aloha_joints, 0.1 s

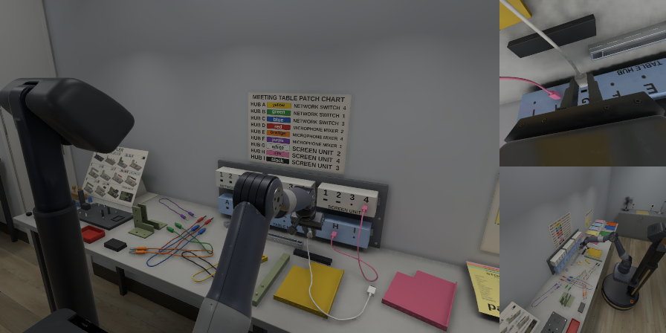R joints 1 41 65 1 41 -2, 713 -12 73, 54 0 -84, 0 100 -1, 20. Torso joints 337. Base. Camera -268 -271 640, 85 45 -29, 46 -89 -1
[0.022, 0.721, 1.133, 0.012, 0.720, -0.033, 0.18, 0.337, 0.000, 0.000, 0.000]

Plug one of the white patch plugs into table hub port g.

[0.022, 0.757, 1.082, 0.012, 0.731, -0.033, 0.00, 0.337, 0.000, 0.000, 0.000]
